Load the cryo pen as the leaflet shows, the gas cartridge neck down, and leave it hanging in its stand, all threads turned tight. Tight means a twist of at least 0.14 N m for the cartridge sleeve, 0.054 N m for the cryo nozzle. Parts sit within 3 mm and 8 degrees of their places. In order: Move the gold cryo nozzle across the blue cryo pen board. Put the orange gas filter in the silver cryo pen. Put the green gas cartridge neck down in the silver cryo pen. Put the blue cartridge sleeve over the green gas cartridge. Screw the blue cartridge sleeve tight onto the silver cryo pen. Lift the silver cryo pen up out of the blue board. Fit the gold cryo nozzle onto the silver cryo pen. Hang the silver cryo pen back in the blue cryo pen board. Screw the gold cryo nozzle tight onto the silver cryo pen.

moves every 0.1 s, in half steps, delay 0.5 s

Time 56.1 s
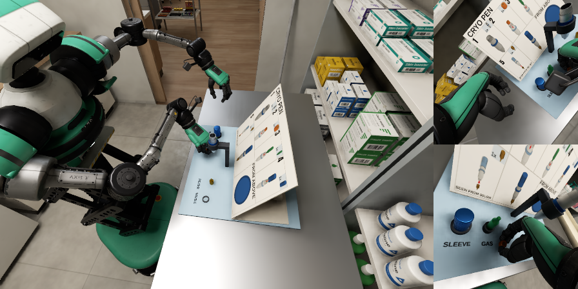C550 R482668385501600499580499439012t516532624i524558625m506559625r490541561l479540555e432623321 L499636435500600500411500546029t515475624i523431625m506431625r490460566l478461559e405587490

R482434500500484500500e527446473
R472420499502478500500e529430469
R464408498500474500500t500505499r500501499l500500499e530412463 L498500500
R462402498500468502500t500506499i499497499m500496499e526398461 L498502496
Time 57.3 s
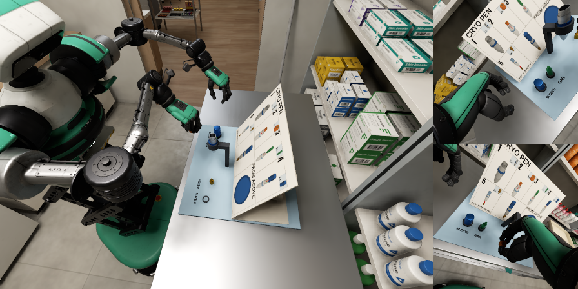C550 R470632383501600499597498478011t515532625i524557625m506559625r490542558l478541553e443586302 L498637431500600500411500546029t515475624i523431625m506431625r490460566l478461559e407588489

R561490467502424498500 L487526419
R557490470502430498500 L491520431
R550494475502438498500 L492516443e536506478
R540498480502448498500 L492510459
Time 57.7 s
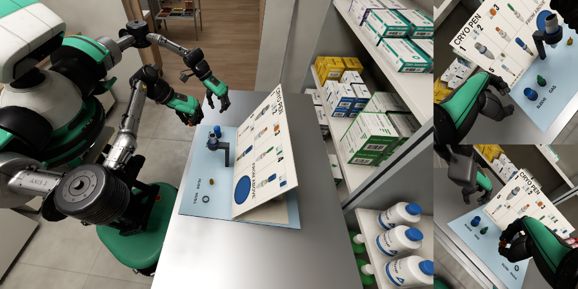C550 R475622379500600499596500527011t515532624i524557625m507559625r490542558l478541553e439585287 L496641417500600500411500546029t515475624i523431625m506431625r490460566l478461559e415589486

R531502485500460498500 L495506472
R519502490500474498500 L496504484
R509504493500484500500
R506504495 L498500498
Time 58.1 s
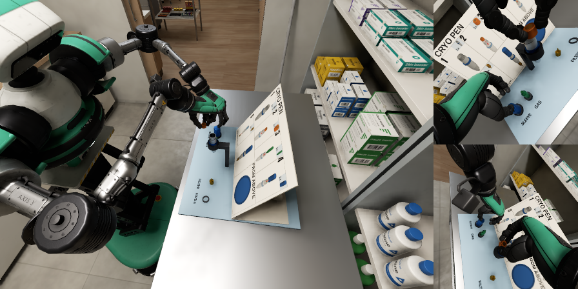C550 R487620373500600499569501572011t515532624i524557625m507559625r490542558l478541553e436589279 L494646401500600500411500546029t515475624i523431625m506431625r490460566l478461559e424592481

hold
hold
L500498500
hold
